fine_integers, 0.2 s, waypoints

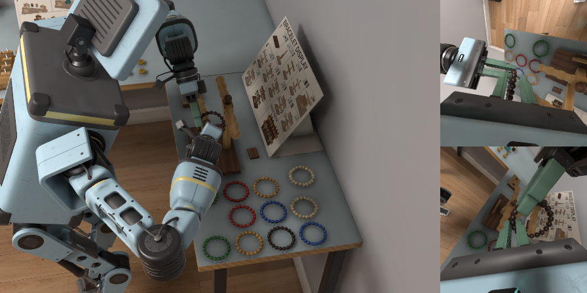R 403 -139 258, 23 78 -58, 62 34 71, 11. L 395 -106 289, 9 -60 -79, 24 78 -57, 26. Base. Camera 92 -1253 1481, 21 64 -74, 96 -29 1
40281,-13915,25816,-10584,-24784,-13864,1143,39460,-10568,28888,2954,28137,-9347,2566,0,0,0

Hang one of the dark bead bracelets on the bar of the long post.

40282,-13925,25806,-10586,-24782,-13866,678,39506,-10480,28882,2939,28129,-9354,0,-3,-7,-1
